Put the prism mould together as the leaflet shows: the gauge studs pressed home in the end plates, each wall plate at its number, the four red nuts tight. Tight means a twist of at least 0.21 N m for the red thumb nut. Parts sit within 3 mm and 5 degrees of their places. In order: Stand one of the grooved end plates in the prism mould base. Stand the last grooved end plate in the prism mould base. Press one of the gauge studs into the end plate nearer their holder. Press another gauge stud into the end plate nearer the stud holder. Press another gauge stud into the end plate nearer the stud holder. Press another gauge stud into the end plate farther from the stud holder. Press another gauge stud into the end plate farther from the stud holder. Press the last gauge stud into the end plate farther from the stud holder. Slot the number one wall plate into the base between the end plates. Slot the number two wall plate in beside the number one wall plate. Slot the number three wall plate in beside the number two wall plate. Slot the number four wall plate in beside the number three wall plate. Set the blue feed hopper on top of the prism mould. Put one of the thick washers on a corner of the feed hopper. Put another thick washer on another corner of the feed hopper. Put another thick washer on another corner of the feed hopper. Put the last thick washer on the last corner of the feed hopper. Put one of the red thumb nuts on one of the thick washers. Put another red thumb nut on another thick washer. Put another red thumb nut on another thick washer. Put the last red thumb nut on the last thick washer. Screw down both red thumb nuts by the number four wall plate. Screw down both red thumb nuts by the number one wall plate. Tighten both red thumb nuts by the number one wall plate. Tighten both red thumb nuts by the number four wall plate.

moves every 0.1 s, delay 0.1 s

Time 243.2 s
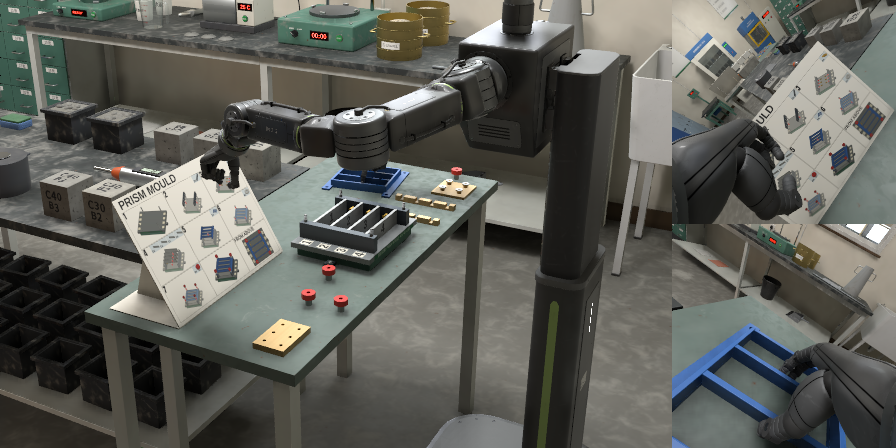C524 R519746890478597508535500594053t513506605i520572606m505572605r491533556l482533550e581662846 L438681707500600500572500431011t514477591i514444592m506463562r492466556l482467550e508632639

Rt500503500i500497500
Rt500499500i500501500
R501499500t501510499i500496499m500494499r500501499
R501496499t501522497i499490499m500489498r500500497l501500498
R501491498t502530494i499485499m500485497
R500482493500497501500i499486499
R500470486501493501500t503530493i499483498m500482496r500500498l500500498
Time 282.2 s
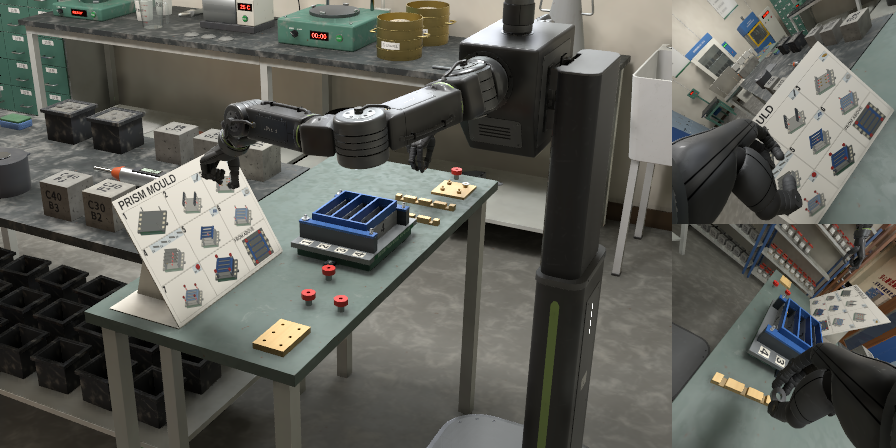C524 R551716823501600501431502428012t512526604i520550606m505552605r491535547l482534543e627641860 L438681707500600500572500431011t514477591i514444592m506463562r492466556l482467550e508631639

R469499431
R469499432e445527495
R469499432
R469499432
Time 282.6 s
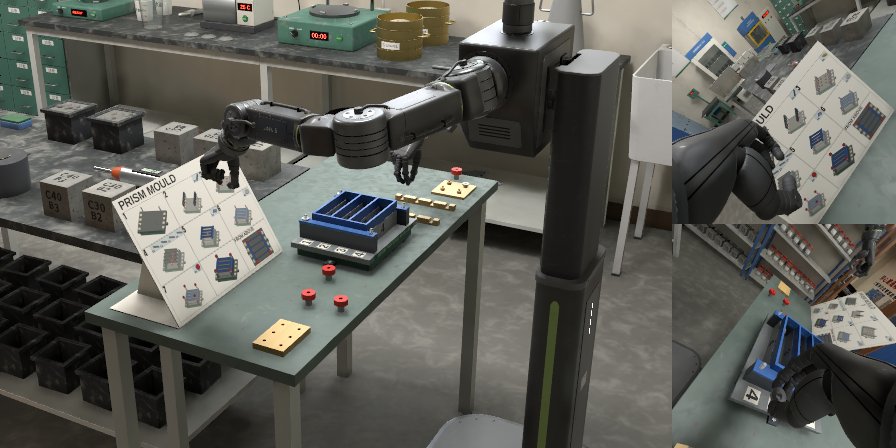C524 R540716800501600501431502428012t512526604i520550606m505552605r491535547l482535543e609650858 L438681707500600500572500431011t514477591i514444592m506463562r492466556l482467550e508631639

R468499432
R468500433
R468501433
R469504433
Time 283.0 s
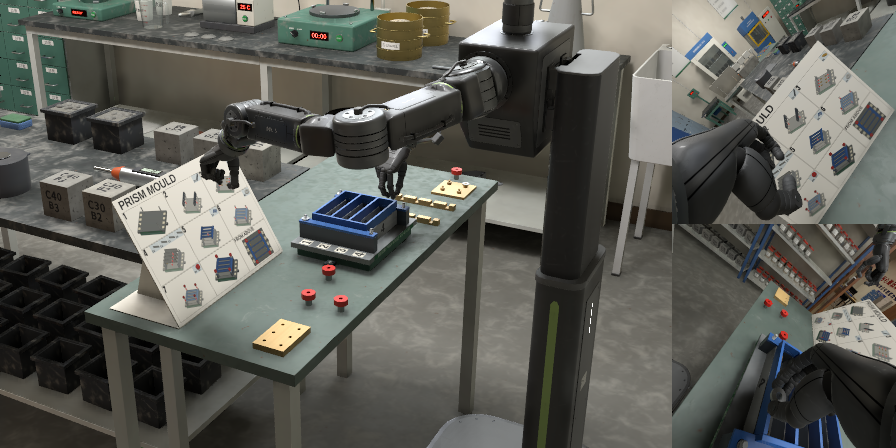C524 R529716777501600501431501428012t512526604i520550606m505552605r491535547l482535543e589661849 L438681707500600500572500431011t514477591i514444592m506463562r492466556l482467550e508631639

R472508437e450526457
R475513445e459522458
R482516459e471517466
R489515474
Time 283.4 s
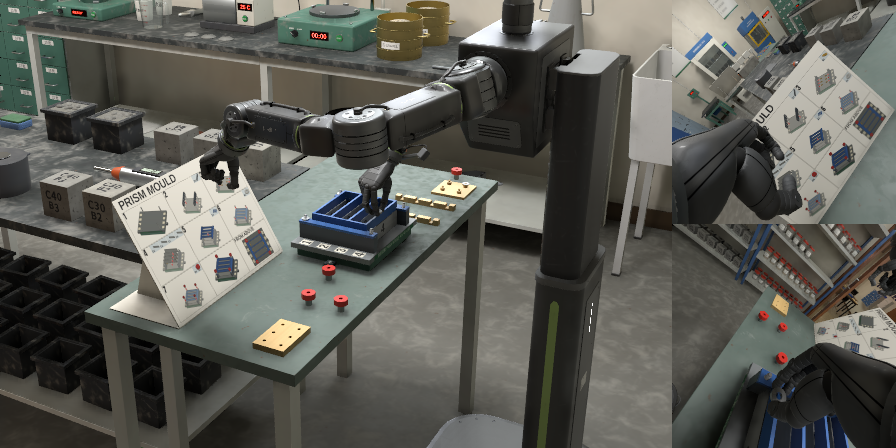C524 R520719759501600501431501428012t512526604i520550606m505552605r491535547l482535543e576668838 L437682707500600500572500431011t514477591i514444592m506463562r492466556l482467550e508631639

R495512487
hold
hold
hold
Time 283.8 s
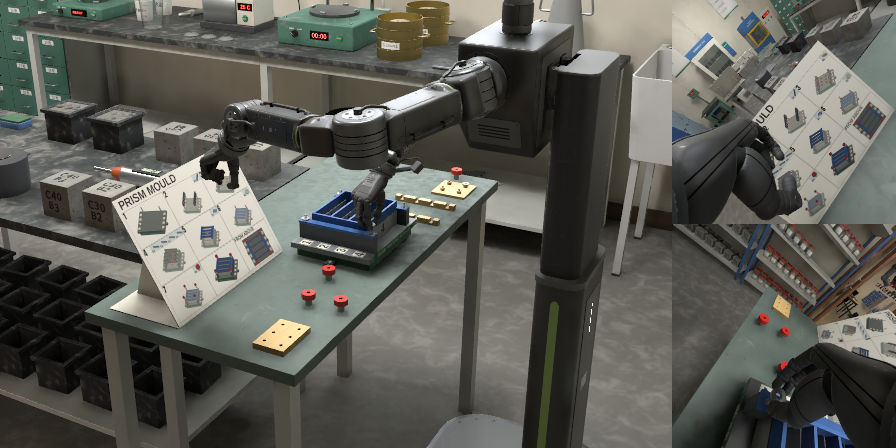C524 R517723752501600501431501428012t512526604i520550606m505552605r491535547l482535543e572671832 L438681707500600500572500431011t514477591i514444592m506463562r492466556l482467550e508631639

hold
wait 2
R502500501
R502500502
hold
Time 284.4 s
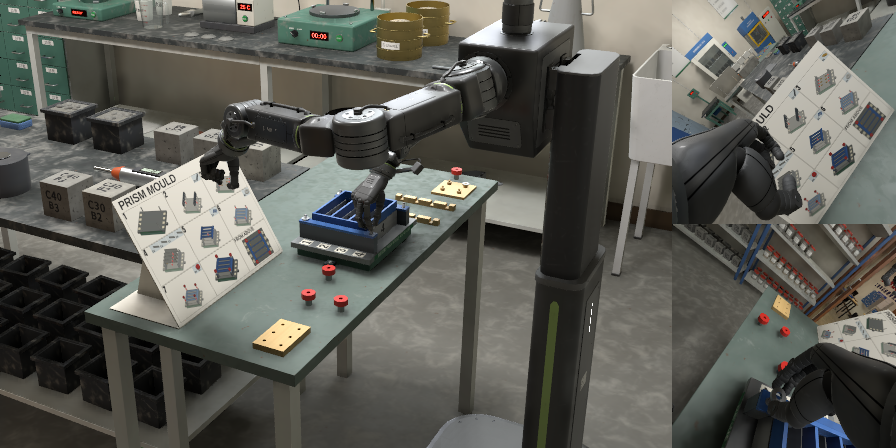C524 R517723752501600501431501428012t512526604i520550606m505552605r491535547l482535543e572671832 L438681707500600500572500431011t514477591i514444592m506463562r492466556l482467550e508631639

hold
hold
R501499500499500500500
R501500500
R502501501498500499500
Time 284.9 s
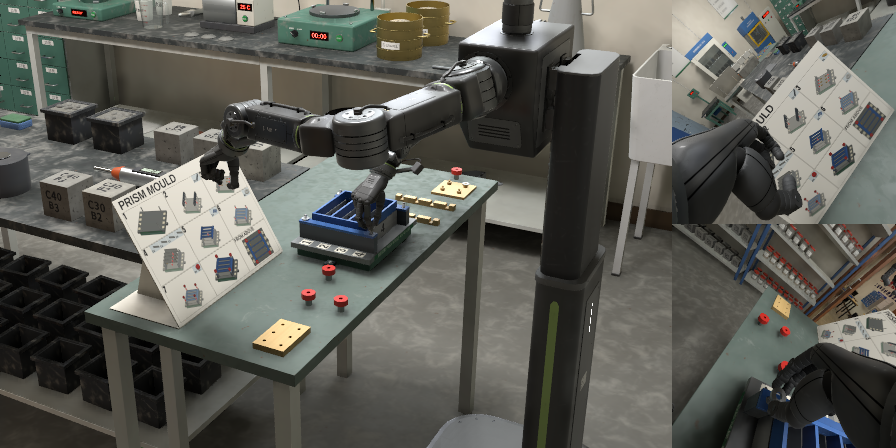C524 R517723752501600500431501428012t512526604i520550606m505552605r491535547l482535543e572671832 L438681707500600500572500431011t514477591i514444592m506463562r492466556l482467550e508631639

R502502501497500498500
R502502501497500498500
R501503501497500498500t500509497m500497499r500501500
R501505501
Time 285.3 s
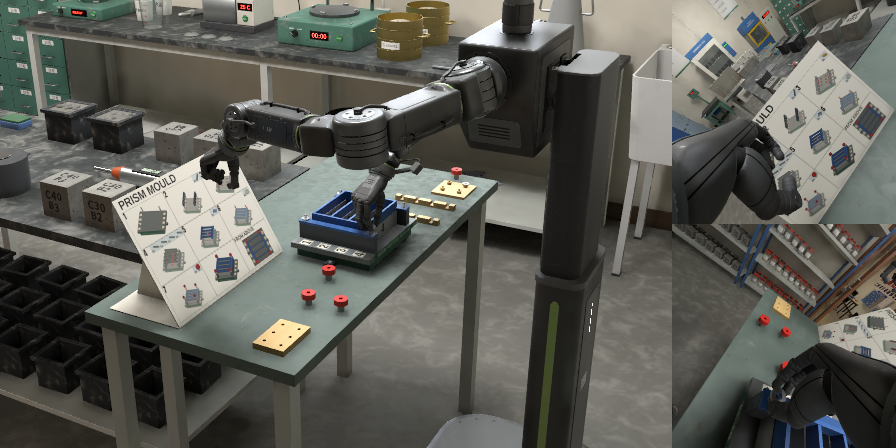C524 R517724752503600497431500428012t512526604i520550606m505552605r491535547l482535543e573671833 L438681707500600500572500431011t514477591i514444592m506463562r492466556l482467550e508631639

R501506500
R502505500
R502503500
hold
